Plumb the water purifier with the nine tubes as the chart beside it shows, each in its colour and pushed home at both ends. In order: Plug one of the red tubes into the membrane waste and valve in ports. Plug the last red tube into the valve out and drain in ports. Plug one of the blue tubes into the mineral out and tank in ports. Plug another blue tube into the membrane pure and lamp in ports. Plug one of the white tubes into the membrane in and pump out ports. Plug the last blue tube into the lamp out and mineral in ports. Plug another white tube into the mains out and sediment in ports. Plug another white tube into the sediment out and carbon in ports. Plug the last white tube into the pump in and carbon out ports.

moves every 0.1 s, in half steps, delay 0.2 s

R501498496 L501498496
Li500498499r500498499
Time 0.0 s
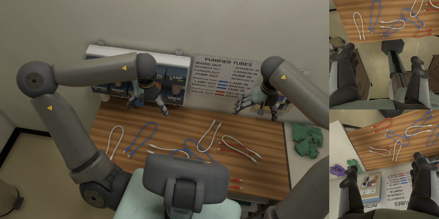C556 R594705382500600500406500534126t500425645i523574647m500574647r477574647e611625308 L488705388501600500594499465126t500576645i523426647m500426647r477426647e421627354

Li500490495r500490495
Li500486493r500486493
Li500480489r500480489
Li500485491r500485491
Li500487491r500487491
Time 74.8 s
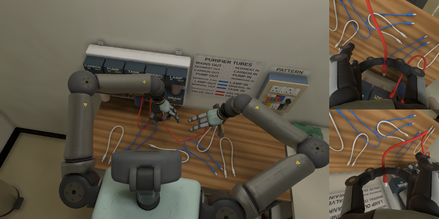C556 R555764402464592517407467484000t500492629i523577645m500509631r477577646e624686329 L503773416513599489402511483001t500512629i523425646m500493631r477426646e434669385

R490524510501532504500 L479516504519522524500i500498499e550502496
R488524508501532504500 L480518506519522524500e549510500
R486522507503532505500 L481520510517520524500e551512499
R484522509501532504500 L484520519517520524500e551520500
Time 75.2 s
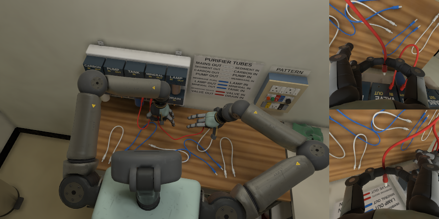C556 R554769405466591526407463508000t500492629i523577645m500509631r477577646e625690329 L497775417493600503400493499001t500512629i523424645m500493631r477424645e443667384

R481522510501532504500 L486520536518518522500e553530503
R480524510501532504500e486506526 L492520558516516520500
R480520508501528504500e486502526 L499516565513514515500e551534502
R485514505502520502500 L505508554t500488493m500518488r500499500e529538510
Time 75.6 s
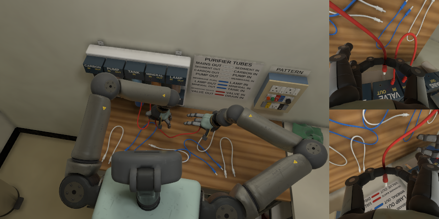C556 R551775407471589535413460530000t500492629i523577645m500509631r477577646e624693332 L494780423476595518404474511001t500512629i523423645m500493631r477423645e453671384

R489508502500512500500 L503504535t500489493e512532511
R494502499500506500500 L499498516m500517489e505518507
L498498502502500500500
hold
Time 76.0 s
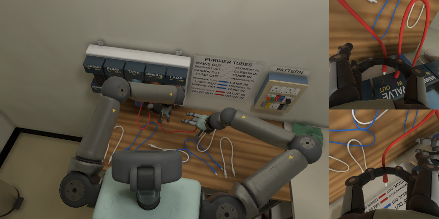C556 R548779409475588539420458544000t500492629i523577645m500509631r477577646e622693336 L494783435471592524407467515001t500512629i523423645m500493631r477422645e460678385

hold
hold
hold
hold
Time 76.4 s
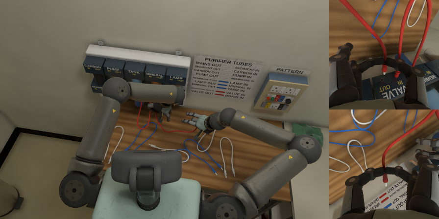C556 R548779409475588540421458544000t500492629i523577645m500509631r477577646e622693336 L494783436470592525407466515001t500512629i523423645m500493631r477422645e460678386

hold
R496498497 L496496497
hold
R496498499
hold
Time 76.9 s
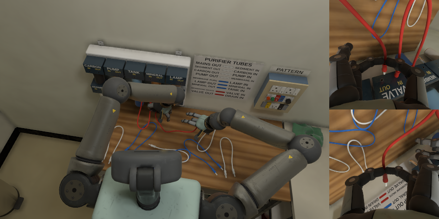C556 R548779409475588540421458544000t500492629i523577645m500509631r477577646e622693336 L494782436470592525407466515001t500512629i523423645m500493631r477422645e460678386

hold
L505492507
L513488515
L511492515
L503498513
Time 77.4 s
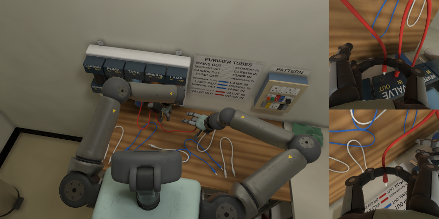C556 R548779409475588540421458544000t500492629i523577645m500509631r477577646e622693337 L495782436470592525407466515001t500512629i523423645m500493631r477422645e461678385

L498500512
L498500510498502500500
L498494508496508501500
L500488508495514503500
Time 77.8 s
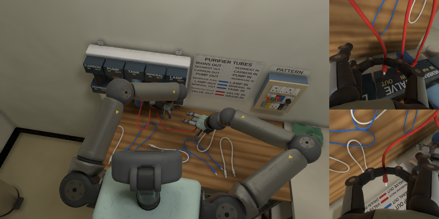C556 R548779409475588540421458544000t500492629i523577645m500509631r477577646e622693337 L497781440470592525407466515001t500512629i523423645m500493631r477422645e463680385

L502488511497510504500t500488493m500518488
R498498498 L503492515t500486491m500521485
L505494517t500484489m500524482
L503496515t500482487m500526478
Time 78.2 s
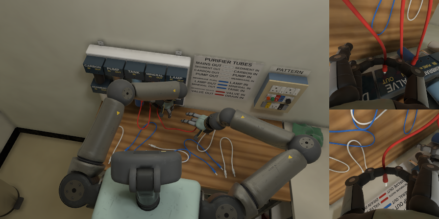C556 R548779409475588540421458544000t500492629i523577645m500509631r477577646e622693337 L497780441470593523409465522001t500512629i523423645m500493631r477422645e465680385

Lt500481485m500529475
Lt500479483m500531472
hold
hold
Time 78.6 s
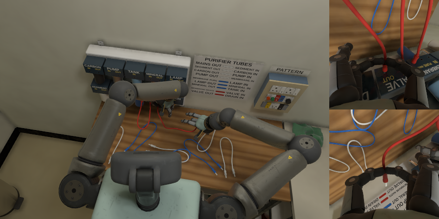C556 R548778409475588540421458544000t500492629i523577645m500509631r477577646e622693337 L497780442470593523409465522000t500512629i523423645m500494631r477422645e466681384

L503498517
L501500523
L503498525e505518505
L504498529e505520505
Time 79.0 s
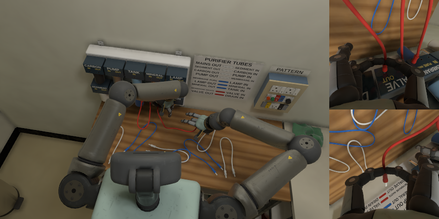C556 R548778409475588540421458544000t500492629i523577645m500509631r477577646e622693337 L497780443470593523409465522000t500511629i523423645m500494631r477422645e466682385

L506494532e508514502
L510486533
L508486530
L508486528
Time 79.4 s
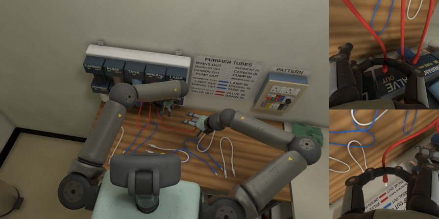C556 R548778408475588540421458544000t500492629i523577645m500509631r477577646e621693337 L497780443470592523409465522000t500511629i523423645m500493630r477422645e466684385

hold
L507488526
L502492509
L497496493
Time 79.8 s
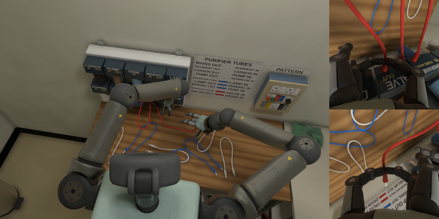C556 R547778408475588540421458544000t500492629i523577645m500509631r477577646e621693337 L497780444470593522409465522000t500511629i523423645m500494631r477422645e467684385

L496498489
hold
hold
Lt500479484m500530473
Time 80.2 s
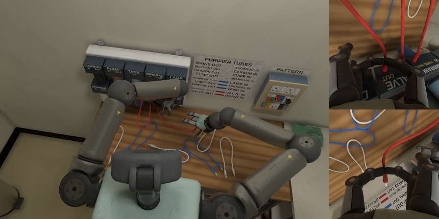C556 R548779410475588540421458545000t500492629i523577645m500509631r477577646e622693337 L497780444470592524409465522000t500511629i523423645m500494631r477422645e464682386

Lt500485489i500493497m500523482r500494497
Lt500496496i500483491m500506494r500486492
Lt500504500i500478486m500493500r500478486
Lt500505500i500482487m500491500r500482488
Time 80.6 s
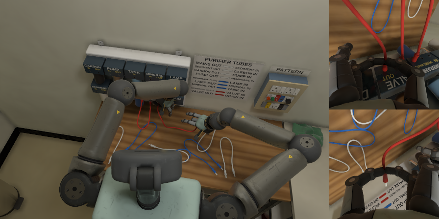C556 R548779409475588540421458544000t500492629i523577645m500509631r477577646e622693336 L497780443470592524409465522000t500511629i523421645m500494631r477421645e464682386

Lm500492500r500488491
Lt500503500m500496500
Lt500501500m500499500
L498496498t500501500m500499500
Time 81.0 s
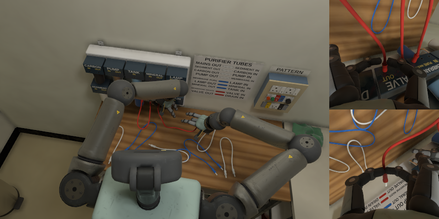C556 R548779409475588540421458544000t500492629i523577645m500509631r477577646e622693336 L497780443470592524409465522012t500515629i523399631m500486630r477400631e464682386

L504478489t500502500m500498500
L509452475
L514430462
R497498495500498500500 L514420454500500498500e502442470
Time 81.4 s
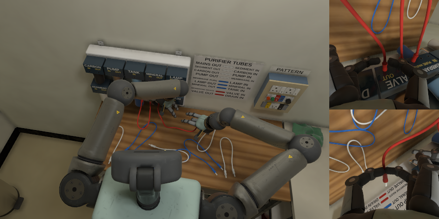C556 R548779409475588540421458544000t500492629i523577645m500509631r477577646e622693337 L498778442470592524409465522015t500517629i523398629m500484630r477398629e464681385

R498500498500492500500 L491430447498500491500e463430474
R496502499500484502500 L459450442495498483500e407438493
R475504501498478502500 L427480448493496474500e361464512
R452506504498472502500 L407504458490496469500e333494516
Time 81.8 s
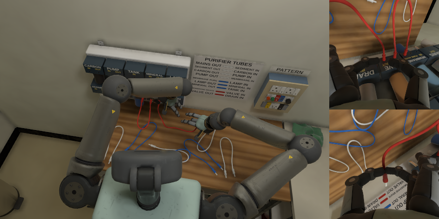C556 R548779409474588539420458542000t500492629i523577645m500509631r477577646e622694336 L500763433473593524408467523017t500518629i523398629m500483630r477398629e460667380

R430506510498474502500 L400516461490496467500e322520512
R418504511500480502500t500517487i500499501m500473478r500499500 L404518461492498470500e327530495
R412502510500484502500t500514490i500495502m500477483r500496501 L404518460492498470500e333538477
R414502511500486502500t500510493m500482488 L407516458492496470500e337546460
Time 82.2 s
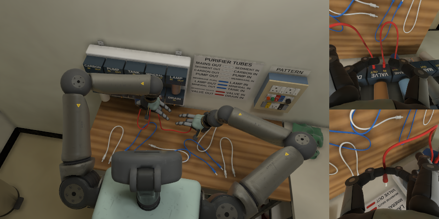C556 R539780410466588532414457528000t500492629i523577645m500509631r477577646e618694342 L483762422493598518403489521017t500518629i523398629m500483630r477398629e424664382

R419502524500488502500t500509494i500498501m500483490r500499501 L405516458492496470500e340556442
R428504540500490500500i500502499r500501500 L404518460492496470500e352568428
R452504562500494500500t500510493i500503499m500483489r500502499 L406520460490496469500e359578413
R479504573500496500500 L412518463492498472500e380592409
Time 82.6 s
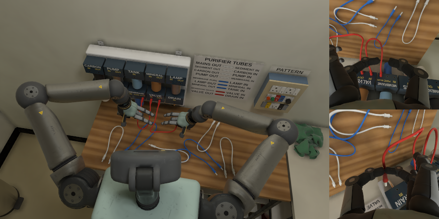C556 R520781414462588528412456518000t500491629i523573647m500509631r477574646e607694354 L462766414515598513403513519017t500518629i523398629m500483630r477398629e388673373

R499504563 L433514470494498478500e414588425
R508502540 L456510476495498485500e450564447
R510500520i500501499r500502500 L479504485
R509500506
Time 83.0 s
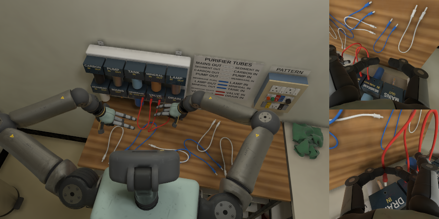C556 R513783428461588526411457515000t500491629i523576646m500509631r477576646e596695363 L444770406536593509407534516017t500518629i523398629m500483630r477398629e361692353

R504498499r500501500 L500496498500500500500
hold
hold
hold
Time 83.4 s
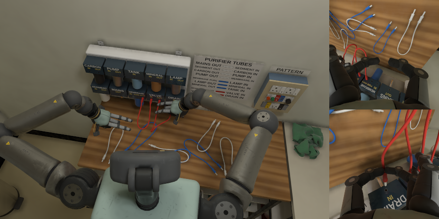C556 R514783431461588526411456515000t500491629i523577645m500509631r477578645e595696363 L441771404539592508409538516017t500518629i523398629m500483630r477398629e358697349

hold
hold
R505500497 L505498497
R507500497 L507498497
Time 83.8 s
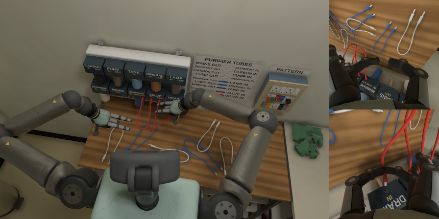C556 R514783431461588526411456515000t500491629i523577645m500509631r477578646e595695363 L441771404539592508409538516017t500518629i523398629m500483630r477398629e358697349

L507498497
hold
R503498496
hold
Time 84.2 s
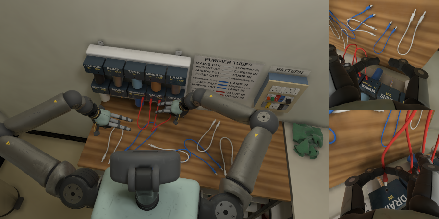C556 R515783431461588526411456515000t500491629i523577645m500509631r477578646e595696363 L442771404539592508409538516017t500518629i523398629m500483630r477398629e358697349

R502496498
R503494507
R505492517
R507494518
R505498513
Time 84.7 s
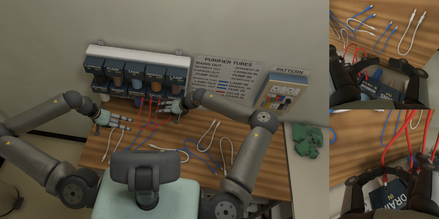C556 R515783432461588526411456515000t500491629i523577645m500509631r477578646e595695363 L442771404539592508409538516017t500518629i523398629m500483630r477398629e358697349

R504500511
R502502509
R505494505502496500500
R508486500504492499500
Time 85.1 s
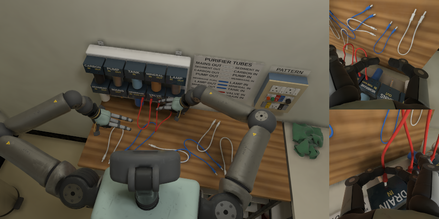C556 R516782436461588526411456515000t500491629i523577645m500509631r477578646e593696364 L442771404539592508409538516017t500518629i523398629m500483630r477398629e358697349

R511482498504492499500
R510480502504492499500t500513491i500501500m500480486
R511482508t500515489m500477483
R510482512t500517487m500474480
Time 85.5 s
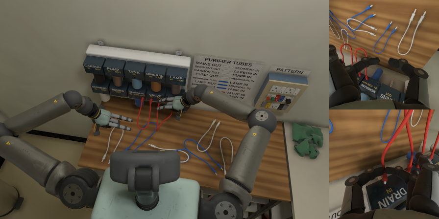C556 R517781437460588526411457510000t500491630i523577645m500509632r477578646e594695364 L442771404539592508409538516017t500518629i523398629m500483630r477398629e358697349

R507484516502500498500t500519485m500472476
R507486518t500521483m500470473
Rt500522482m500469471
R504488511
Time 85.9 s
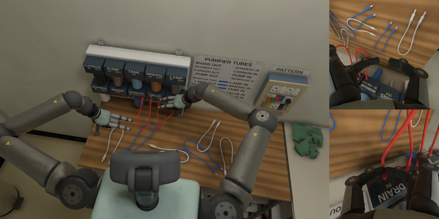C556 R518779438460588524410457508000t500491630i523578645m500509632r477578646e593694364 L442771404539592508409538516017t500518629i523398629m500483630r477398629e358697349

Rm500468471
hold
hold
R507488518
R509486524
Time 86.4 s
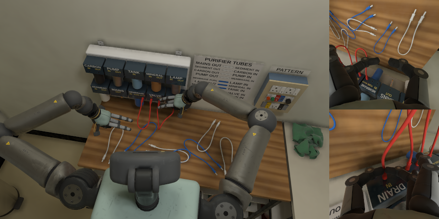C556 R518779438460589524410458508000t500491630i523578645m500509632r477578646e593694364 L442771404539592508409538516017t500518629i523398629m500483630r477398629e358696349

R510484529
R511484535
R510486539
R510490539
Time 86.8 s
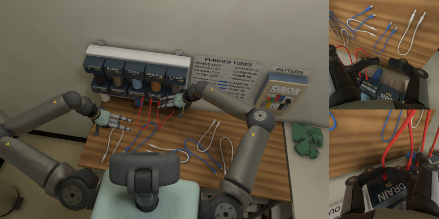C556 R518778438460589523410458508000t500491630i523578645m500509632r477578646e592694364 L441771404539592508409538516017t500518629i523398629m500483630r477398629e358696350

R508492539
R507494542
R509494543
R510494539
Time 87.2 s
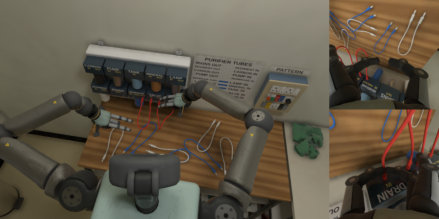C556 R518779439460589523410458508000t500491630i523578645m500509632r477578646e590695365 L442770403539592508409538516017t500518629i523398629m500483630r477398629e359696350

R507494518e508490493
R501496494
R500496490
R500496490
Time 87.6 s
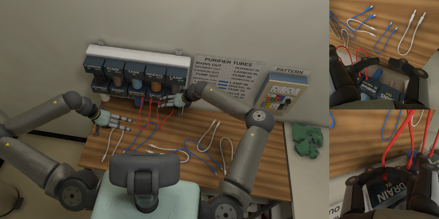C556 R518779439461589525410458508000t500491630i523578645m500509632r477578646e591694365 L442771404539592508409538516017t500518629i523398629m500483630r477398629e359696350

hold
hold
hold
hold
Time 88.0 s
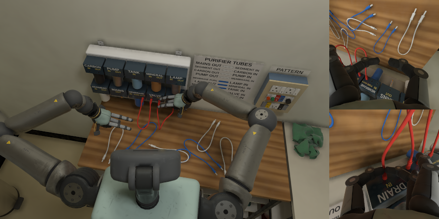C556 R518779439461588525410457508000t500491630i523578645m500509632r477578646e593693364 L442771405539592508409538516017t500518629i523398629m500483630r477398629e358697350

R503498496500500500500
hold
R501496494
hold
